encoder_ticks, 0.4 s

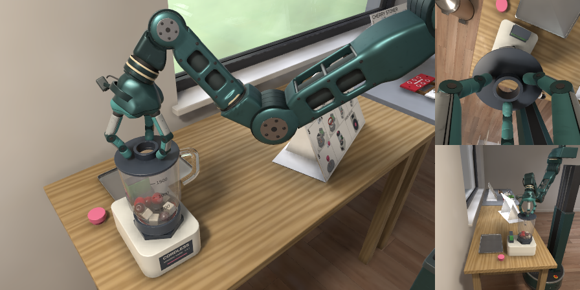R joints -46 44 95 21 -102 159, 416 403 323, 0 1 -100, -19 -98 -1, 60, tips 0 -38 152, 33 19 152, -33 19 152. Torso joints 825. Base. Camera -125 643 742, 63 -50 -59, -63 -77 -2
1527,2549,3128,2291,884,3852,60,0,-38,152,33,19,152,-33,19,152,825,0,0,2048

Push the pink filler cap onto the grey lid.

1527,2566,3131,2292,866,3859,62,0,-39,153,35,19,152,-35,20,152,825,0,0,2048
